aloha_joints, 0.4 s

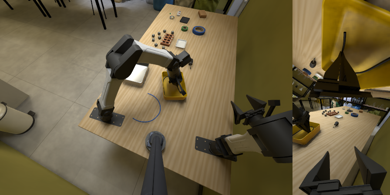R joints -60 -16 151 40 20 77, 291 -353 134, 83 44 -34, 54 -79 30, 75. L joints 45 29 94 32 96 69, 380 -53 22, 37 -23 -90, -35 86 -36, 3. Camera -96 19 628, 47 14 -87, 28 -96 0
[0.786, 0.503, 1.644, 0.557, 1.671, 1.198, 0.04, -1.052, -0.277, 2.640, 0.689, 0.352, 1.344, 1.00]

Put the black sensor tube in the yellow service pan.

[0.789, 0.511, 1.635, 0.581, 1.700, 1.199, 0.00, -1.052, -0.277, 2.640, 0.689, 0.352, 1.344, 1.00]
